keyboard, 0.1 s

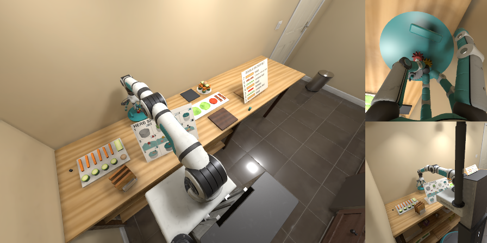R -364 757 742, -1 100 4, -2 -5 100, 18, tips 0 -17 145, 89 -29 145, 10 14 146, -10 14 147, -89 -29 145. Base. Camera 1740, 0 79 61, 100 0 0

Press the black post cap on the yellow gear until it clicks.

> r6 k1 z4 index 12 -4 -8 ring 1 -1 0 little -12 -4 -8
